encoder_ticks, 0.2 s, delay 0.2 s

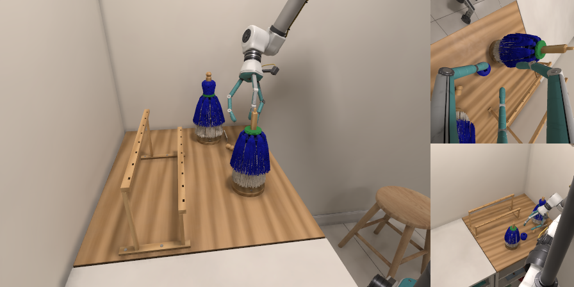R joints 14 107 -88 84 16 48 80, 275 -653 185, 44 41 -80, 89 -10 44, 71, tips 0 -42 200, 36 21 200, -36 21 200. Torso joints 528. Base. Camera 825 -114 518, -53 -69 -49, -79 61 1
2209,3270,1043,3008,2235,2599,2960,71,0,-42,200,36,21,200,-36,21,200,528,0,0,2048

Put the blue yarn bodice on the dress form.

2120,3254,1243,2948,1882,2586,2933,72,0,-42,200,37,22,200,-37,22,200,528,0,0,2048
